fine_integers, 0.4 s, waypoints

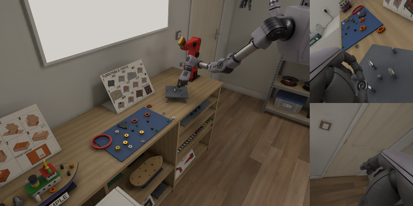R 622 38 644, 0 0 -100, 100 0 0, 96, tips 15 -12 123, 26 105 124, 5 106 125, -16 106 122, -40 102 103. L 427 569 100, 0 0 -100, 73 -69 0, 8, tips 16 -30 108, 22 -60 110, 5 -45 63, -12 -43 55, -28 -40 51. Base. Camera -960 1043 891, 82 -15 -54, -18 -98 0
62165,3824,64446,22213,22216,1,9600,1502,-1203,12307,2592,10541,12444,500,10632,12533,-1610,10617,12175,-3972,10201,10319,42734,56898,9955,-28849,-12435,-61,779,1564,-2983,10828,2205,-5992,10950,500,-4534,6285,-1183,-4336,5546,-2775,-4016,5050,0,0,0

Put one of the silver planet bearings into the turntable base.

62168,3817,64452,22217,22214,7,9600,1499,-1201,12307,2591,10539,12445,500,10631,12533,-1610,10615,12175,-3972,10200,10320,42823,57280,9739,-28854,-12423,-60,0,1610,-3521,10582,2112,-5368,10632,500,-4542,6286,-1167,-4293,5585,-2742,-3977,5090,0,0,0
